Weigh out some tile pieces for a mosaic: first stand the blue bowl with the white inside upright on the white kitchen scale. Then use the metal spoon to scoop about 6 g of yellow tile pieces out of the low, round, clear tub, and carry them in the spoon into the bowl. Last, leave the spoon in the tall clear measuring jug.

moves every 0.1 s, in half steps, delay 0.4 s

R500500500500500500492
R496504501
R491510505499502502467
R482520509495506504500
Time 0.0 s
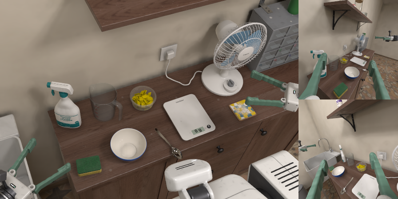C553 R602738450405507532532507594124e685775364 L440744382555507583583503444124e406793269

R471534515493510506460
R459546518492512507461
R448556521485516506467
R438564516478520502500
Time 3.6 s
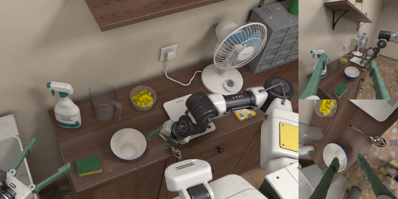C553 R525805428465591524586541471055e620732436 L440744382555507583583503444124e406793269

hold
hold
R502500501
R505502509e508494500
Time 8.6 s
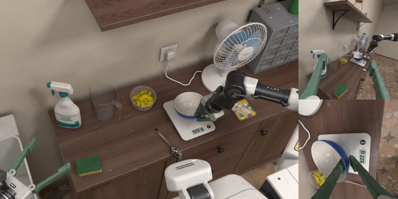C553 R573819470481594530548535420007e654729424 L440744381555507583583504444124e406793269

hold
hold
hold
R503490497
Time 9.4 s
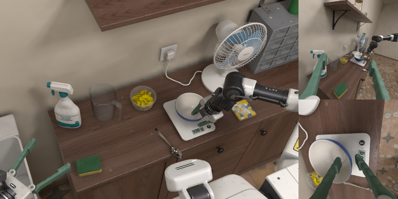C553 R573821470482594529549534419042e653730425 L440744382555507583583503444124e406793269

R462438461490520501484e458432520 Le500500500
R428458469487530504500e422424533 Le504498499
R404476484485536506500e397430538
R397498505486536508500e394464537
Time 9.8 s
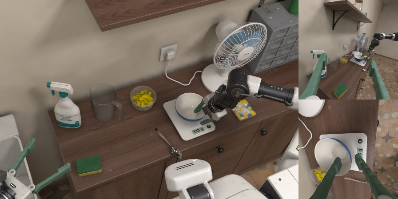C553 R575812467482594529548534419042e656726423 L440744382555507583583504444124e406793269

R395502526487532512500e404492530
R398510538487526512500e407508525
R403514547489524512500e413514523
R405516552489520513500e416520518
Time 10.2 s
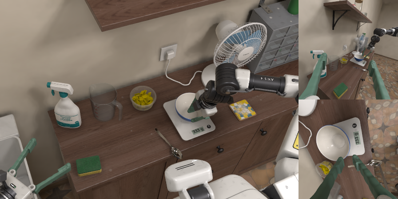C553 R561802460485596525529528409026e642712429 L440744381555507583583503444124e406793269

R408518558487518514500e420526511
R415518558489516513500e421524506
R426518553491514511500
R445512541492510509500
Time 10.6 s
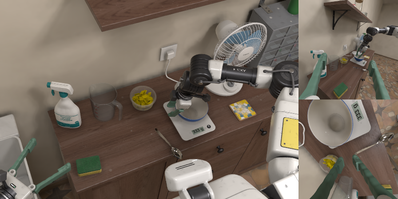C553 R539804468482596519506520402026e621712435 L440744382555507583583504444124e406793269

R468508526495506506500
R487502512
R497500505
R501500502
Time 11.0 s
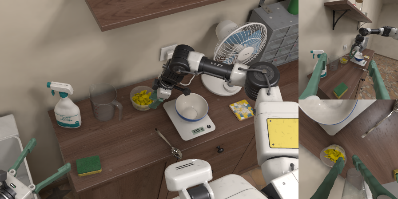C553 R520808480475596512493511401026e602716437 L440744382555507583583503444124e406793269

hold
R500502500
R498506501
R498512501
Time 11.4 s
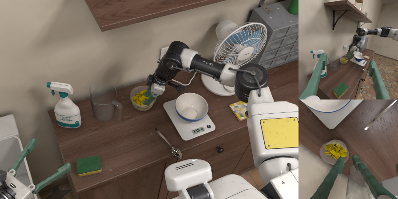C553 R516808483474596511490508401026e596718437 L440744382555507583583504444124e406793269

R494524502
R490534503500500500496
R487544504
R485548504500500500495
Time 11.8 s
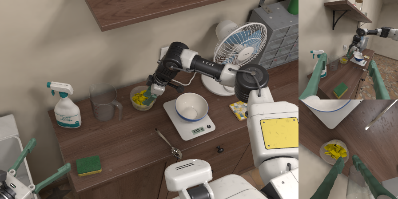C553 R515809484473596511490509401026e596719437 L440744382555507583583503444124e406793269

R487546504
R488540503
R493528504
R494516502
